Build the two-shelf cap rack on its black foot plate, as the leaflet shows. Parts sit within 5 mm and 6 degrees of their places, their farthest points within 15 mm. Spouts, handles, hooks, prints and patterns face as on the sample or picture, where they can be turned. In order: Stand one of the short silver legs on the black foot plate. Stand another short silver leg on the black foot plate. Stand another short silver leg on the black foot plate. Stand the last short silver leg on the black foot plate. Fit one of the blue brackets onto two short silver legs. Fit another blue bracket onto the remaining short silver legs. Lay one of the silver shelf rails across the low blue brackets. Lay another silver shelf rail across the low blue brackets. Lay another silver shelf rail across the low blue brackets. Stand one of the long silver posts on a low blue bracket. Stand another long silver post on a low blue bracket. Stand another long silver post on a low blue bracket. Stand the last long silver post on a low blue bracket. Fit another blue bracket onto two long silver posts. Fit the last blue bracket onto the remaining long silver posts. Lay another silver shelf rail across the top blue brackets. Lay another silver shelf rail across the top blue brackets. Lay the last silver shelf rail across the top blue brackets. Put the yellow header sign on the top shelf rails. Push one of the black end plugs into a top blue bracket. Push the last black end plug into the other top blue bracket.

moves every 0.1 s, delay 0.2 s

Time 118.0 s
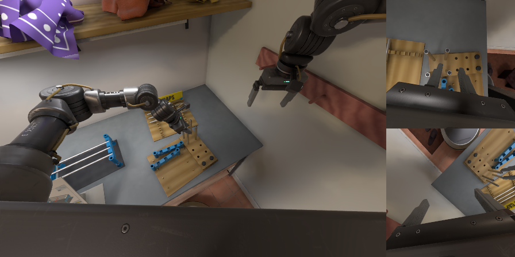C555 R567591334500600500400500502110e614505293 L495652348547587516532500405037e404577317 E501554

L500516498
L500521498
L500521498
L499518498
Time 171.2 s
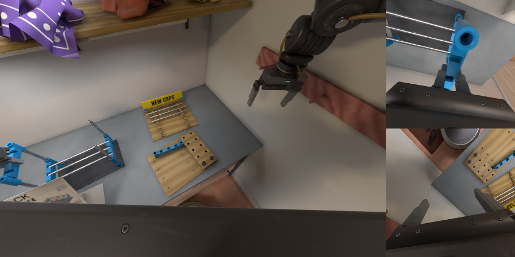C555 R567591334500600500400500502110e615505293 L317638295486596523415500448021e342554218 E501554

L502501498
L502502499499500499523
hold
hold
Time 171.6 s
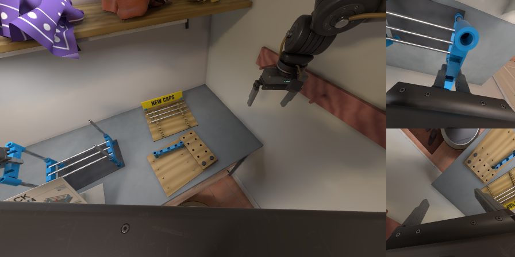C555 R567591334500600500400500502110e615505293 L317638295486596523415500448021e342554218 E501554

hold
hold
hold
L501499498
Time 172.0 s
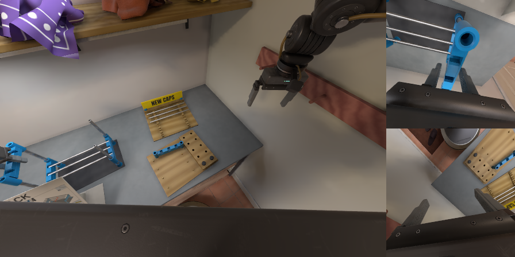C555 R567591334500600500400500502110e615505293 L318639295486597522415500448044e342554219 E501554

L501488498
L502477500500500500508
L512470507500502500500
L526471515499504500500
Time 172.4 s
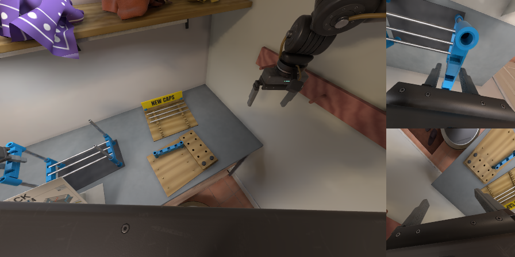C555 R567591334500600500400500502110e615505293 L318637295487597522415500448044e342554218 E501554

L540486523498506499500
L550505529498507499500
L554517530497509499500
L555522528497511498500
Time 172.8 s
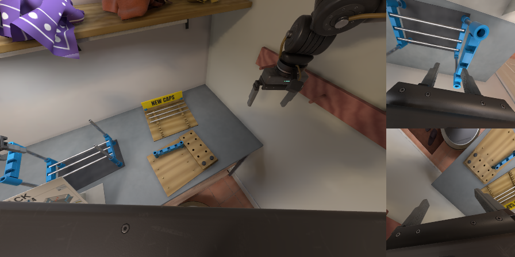C555 R567591335500600501400500502110e615505293 L328626301488597522412500452052e342554223 E501554

L556522525497512498500
L556521523497513498500
L557520522496514498500
L558520521495515499500
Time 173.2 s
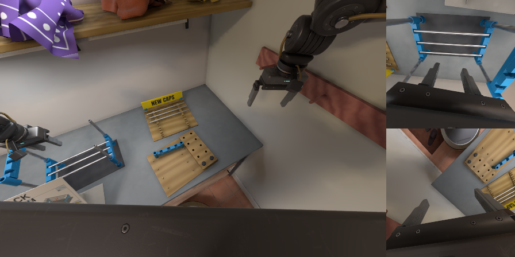C555 R567591334500600500400500502110e615505293 L351634314493598519406500466052e342555239 E501554

L559521519495516499500
L558521517495517499500e524510563
L559521515495519500500e530503566
L559519514494520500500e537499568
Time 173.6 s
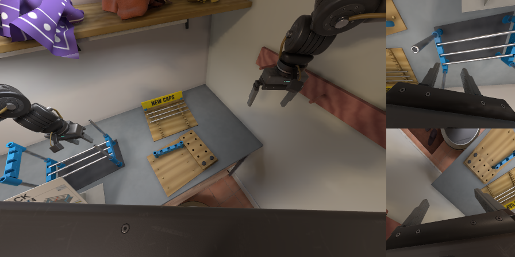C555 R567591334500600501400500502110e615505293 L373642323497599514401500484052e347561261 E501554

L559519512494521501500e543503566
L559519510494521501500e549505563
L560520508493523502500e557505562
L559520507493524503500e563508558
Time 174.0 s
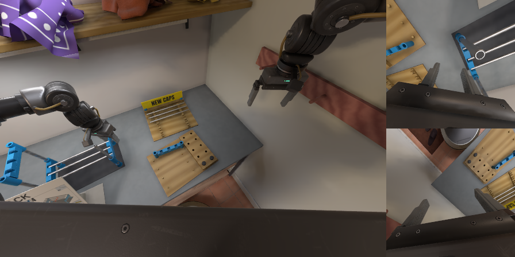C555 R567591334500600501400500502110e615505293 L398650330501600505401500513052e359561286 E501554

L559520504493525503500e568505553
L559519503493526504500e574504547
L560518503494527505500e581509541
L559519500494528506500e584515532
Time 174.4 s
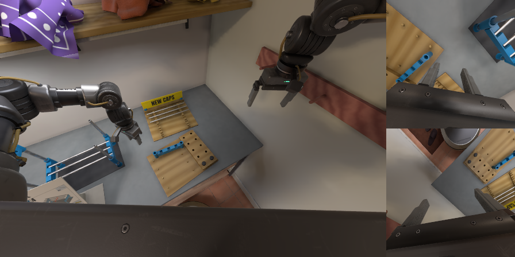C555 R567591334500600500400500502110e615505293 L427660334496600494414500551052e383563308 E501554

L555518499495527506500e584513524
L548515498496523505500e578506516
L535511498497518504500e564502509
L522507499498512503500
